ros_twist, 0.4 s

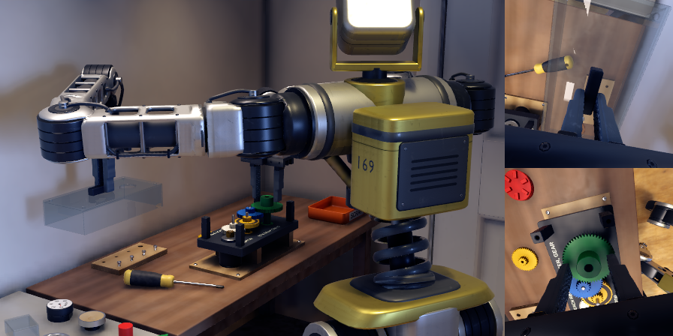R 445 -9 132, 0 0 -100, -86 -50 0, 46. L 425 368 204, 0 0 -100, 87 50 0, 13. Base. Camera -1038 776 600, 87 -44 -24, -45 -89 0

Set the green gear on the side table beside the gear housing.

right_twist: {linear: {x: -0.001, y: -0.002, z: -0.022}, angular: {x: 0.00, y: 0.00, z: 0.00}}
right_gripper: {position: 0.046}
left_twist: {linear: {x: 0.000, y: 0.000, z: 0.000}, angular: {x: 0.00, y: 0.00, z: 0.00}}
left_gripper: {position: 0.000}
cmd_vel: {linear: {x: 0.000, y: 0.000}, angular: {z: 0.000}}
